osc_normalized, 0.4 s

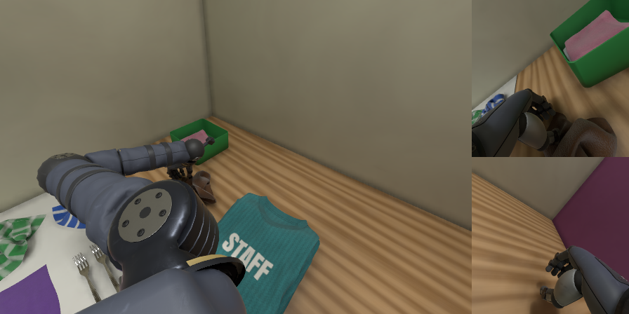R 420 -321 87, 26 -4 -97, 96 -13 26, 28, tips 15 25 124, 21 69 126, 4 69 125, -13 69 122, -28 71 109. L 152 673 38, 0 0 -100, 46 -89 0, 25, tips 14 -27 124, 21 -66 125, 4 -67 125, -12 -67 122, -28 -69 110. Base. Head 63 39. Camera 89 76 597, 35 69 -63, 89 -45 0

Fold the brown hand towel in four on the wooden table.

[0.000, 0.000, 0.000, 0.000, 0.000, 0.000, 0.41, 0.000, 0.000, 0.000, 0.000, 0.000, 0.000, 0.000, 0.000, 0.000, 0.000, 0.000, 0.000, 0.000, 0.000, 0.000, 0.009, -0.012, -0.062, 0.000, 0.000, 0.000, 0.47, 0.000, 0.000, 0.000, 0.000, 0.000, 0.000, 0.000, 0.000, 0.000, 0.000, 0.000, 0.000, 0.000, 0.000, 0.000, 0.000, 0.000, 0.000, 0.000, 0.000]
